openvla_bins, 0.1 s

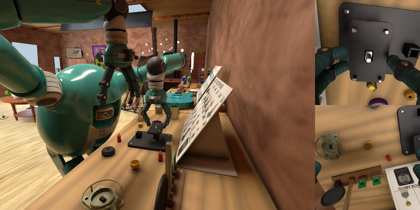R -109 -23 451, 1 97 26, 46 -23 86, 126, tips 0 -72 146, 12 71 147, -12 71 147. L -4 78 640, 1 97 25, -98 -4 20, 50, tips 0 34 145, 12 -33 147, -12 -33 146. Base. Camera 328, -1 -97 -26

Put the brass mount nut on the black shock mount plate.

129 132 145 128 111 123 213 128 129 128 128 127 128 128 127 128 131 116 129 128 126 128 102 128 128 128 128 128 128 128 128 128 128 128 128
